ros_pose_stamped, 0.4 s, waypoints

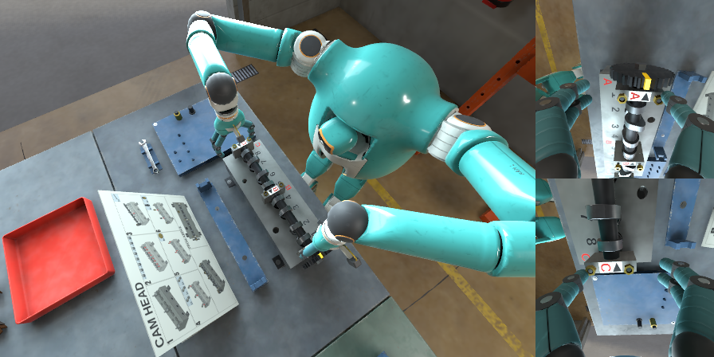R 363 -249 160, -1 0 -100, 97 -25 -1, 98, tips 0 -60 145, 12 56 147, -12 55 146. L 424 150 160, 0 0 -100, 97 -24 1, 99, tips 0 61 145, 12 -56 147, -12 -55 146. Base. Camera 597 123 822, -29 -29 -91, -68 73 -1
right_pose: {position: {x: 0.3630, y: -0.2486, z: 0.1599}, orientation: {x: -0.792, y: -0.611, z: 0.003, w: 0.002}}
right_gripper: {position: 0.0983}
right_thumb: {thumb_x: 0.0000, thumb_y: -0.0600, thumb_z: 0.1448}
right_index: {index_x: 0.0115, index_y: 0.0556, index_z: 0.1467}
right_middle: {middle_x: -0.0115, middle_y: 0.0553, middle_z: 0.1463}
left_pose: {position: {x: 0.4235, y: 0.1498, z: 0.1599}, orientation: {x: 0.789, y: 0.615, z: 0.001, w: 0.003}}
left_gripper: {position: 0.0988}
left_thumb: {thumb_x: 0.0000, thumb_y: 0.0606, thumb_z: 0.1448}
left_index: {index_x: 0.0115, index_y: -0.0557, index_z: 0.1466}
left_middle: {middle_x: -0.0115, middle_y: -0.0549, middle_z: 0.1463}
base: {forward: 0.0000, left: 0.0000, turn_left: 0.000}

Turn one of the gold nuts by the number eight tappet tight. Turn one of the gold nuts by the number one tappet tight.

right_pose: {position: {x: 0.3503, y: -0.2392, z: 0.1597}, orientation: {x: -0.793, y: -0.609, z: 0.000, w: 0.000}}
right_gripper: {position: 0.0943}
right_thumb: {thumb_x: 0.0000, thumb_y: -0.0552, thumb_z: 0.1455}
right_index: {index_x: 0.0115, index_y: 0.0560, index_z: 0.1467}
right_middle: {middle_x: -0.0115, middle_y: 0.0557, middle_z: 0.1463}
left_pose: {position: {x: 0.4372, y: 0.1373, z: 0.1599}, orientation: {x: 0.791, y: 0.611, z: -0.003, w: 0.002}}
left_gripper: {position: 0.0943}
left_thumb: {thumb_x: 0.0000, thumb_y: 0.0556, thumb_z: 0.1454}
left_index: {index_x: 0.0115, index_y: -0.0560, index_z: 0.1463}
left_middle: {middle_x: -0.0115, middle_y: -0.0552, middle_z: 0.1462}
base: {forward: 0.0001, left: 0.0000, turn_left: 0.000}
